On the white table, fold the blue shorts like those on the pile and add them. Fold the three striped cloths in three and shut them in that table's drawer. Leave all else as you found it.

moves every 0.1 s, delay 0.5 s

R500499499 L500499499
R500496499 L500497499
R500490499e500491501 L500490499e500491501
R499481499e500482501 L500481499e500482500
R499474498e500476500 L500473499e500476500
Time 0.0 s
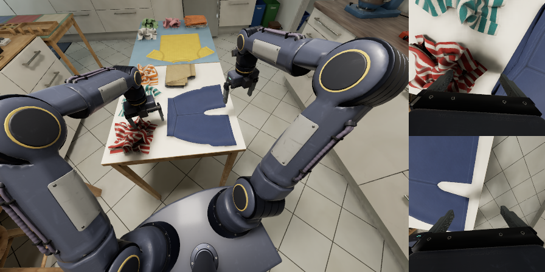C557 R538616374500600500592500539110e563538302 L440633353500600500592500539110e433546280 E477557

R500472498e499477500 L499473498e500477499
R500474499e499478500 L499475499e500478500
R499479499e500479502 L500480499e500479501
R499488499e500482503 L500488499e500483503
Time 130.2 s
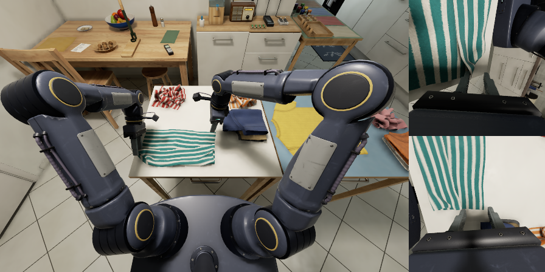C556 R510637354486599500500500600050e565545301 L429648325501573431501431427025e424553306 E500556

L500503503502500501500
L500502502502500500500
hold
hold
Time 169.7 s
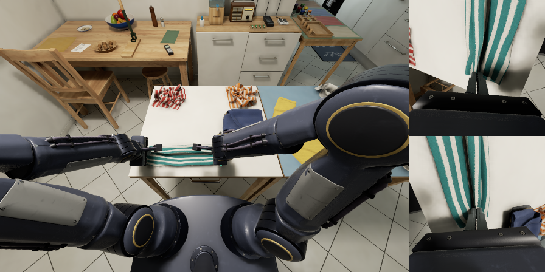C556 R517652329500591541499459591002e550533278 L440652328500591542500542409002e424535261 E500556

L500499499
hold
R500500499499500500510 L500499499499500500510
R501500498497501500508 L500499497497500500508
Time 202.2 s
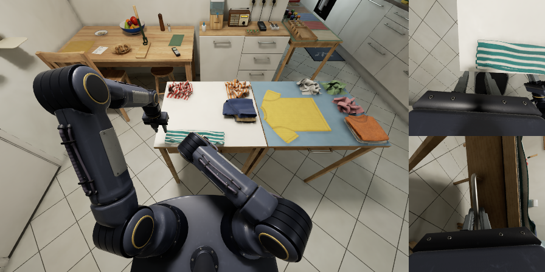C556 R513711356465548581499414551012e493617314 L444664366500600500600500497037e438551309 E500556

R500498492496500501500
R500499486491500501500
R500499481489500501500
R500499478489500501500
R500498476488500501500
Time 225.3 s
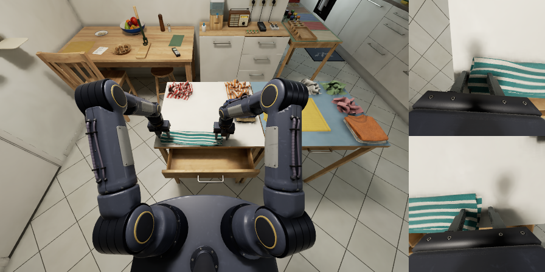C556 R527689371496600500600504497052e554571327 L442689374504600500600496498047e435570324 E500556

R495502499 L505502499500500499500
R497502499500500501494 L504502499500500499494
R496502499 L504502498
R497502499500500501493 L503502498499500499494
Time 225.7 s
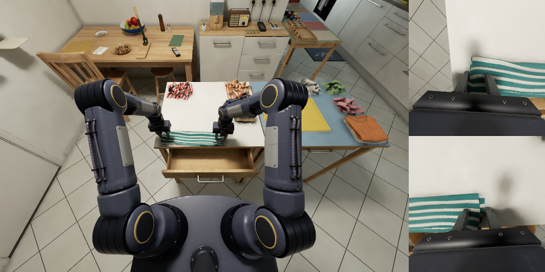C556 R525689371494600500600506497040e554571327 L443689374506600500600494498037e435570324 E500556

R496502499500500501500 L504502498
R496502499500500502493 L503502499500500498494
R496502499 L504501499500500498500
R496502499500500502493 L503502498500500498493
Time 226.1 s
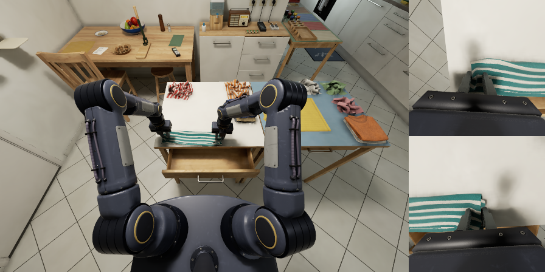C556 R524689371493600500600507497027e554571327 L444689374507600500600493498025e435570324 E500556

R495502499500500503493 L504502498500500497493
R497502499500500503500 L504502498
R496501499 L505501498
R496501499 L505501498
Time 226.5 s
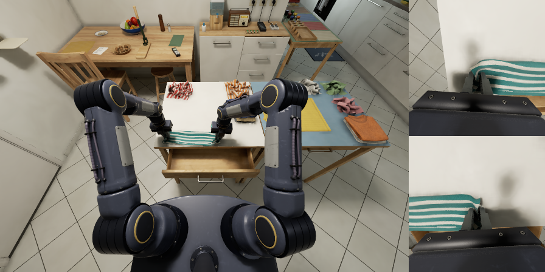C556 R522689371491600500600509498014e555571327 L446689374509600500600491497015e434570324 E500556

R497502499
L501502499
hold
hold
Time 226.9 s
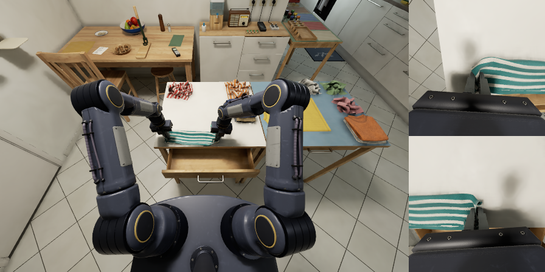C556 R521689371487599500599513498006e556572327 L447689374512599500599488497008e433571324 E500556

hold
hold
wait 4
R499501498 L501501499
hold
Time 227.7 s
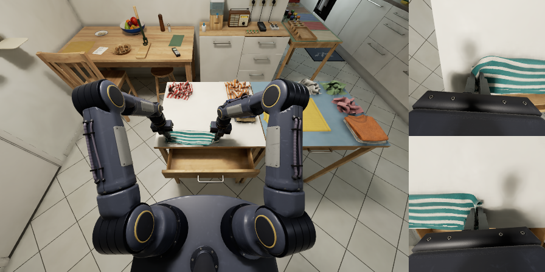C556 R520689371487599500599513498005e556572327 L448689374512599500599488497007e433570324 E500556

R499499498 L501499498
R500496498 L502496498
R500492498500500500495 L502492497
R501488498 L502488497500500500495
R502485498 L502486496
R502485498 L503485496
R502485497 L503485496
R502485497 L503485497
R502487497 L502487497
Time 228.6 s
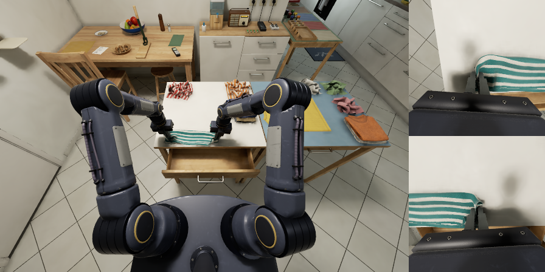C556 R520687370487599500599513497005e556571326 L448687373512599500599488497006e433569323 E500556

R502490498 L502490497
R501494498 L501494498
hold
R500499499
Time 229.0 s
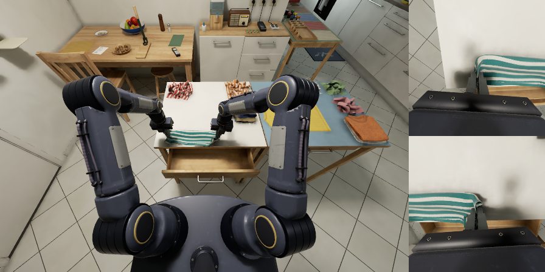C556 R521681370487599500599513498003e557567324 L449681372512599500599488497004e434565320 E500556

hold
L500499499
hold
hold
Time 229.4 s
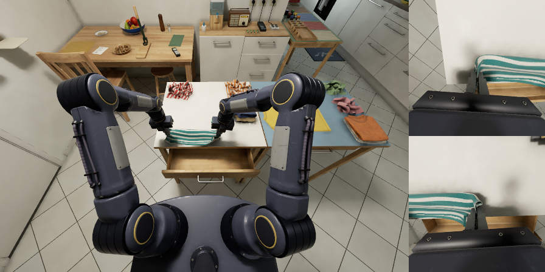C556 R521678369487599500599513498003e558564322 L450678371512599499599488497004e434562318 E500556

R504497496501500499500 L503496496
R508494493 L506493492
R511490490 L508490489
R513489489 L509489488
R514489488 L510489487
R514490487 L511489486
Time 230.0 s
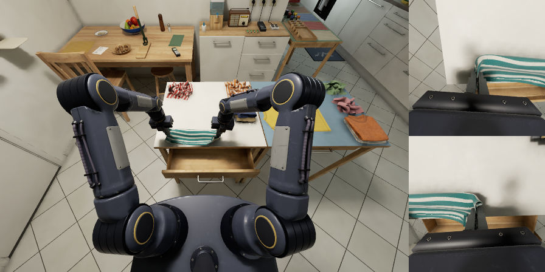C556 R521678369487599500599513498003e558564322 L450678371512599499599488497004e434562318 E500556

R515492486 L511491485500499500500
R515494486 L512493484
R516497485 L513497483
R516499483 L514500482
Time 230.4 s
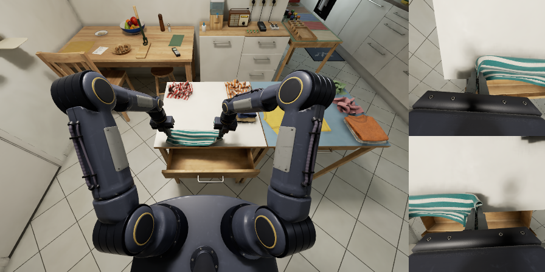C556 R525674366488599501599512498003e561560318 L453674368512599499599488497004e435559315 E500556

R517501481500499500500 L514502480500499500500
R518503480 L516503478
R518505480 L516504477
R517505480500499499500 L516505478500499500500
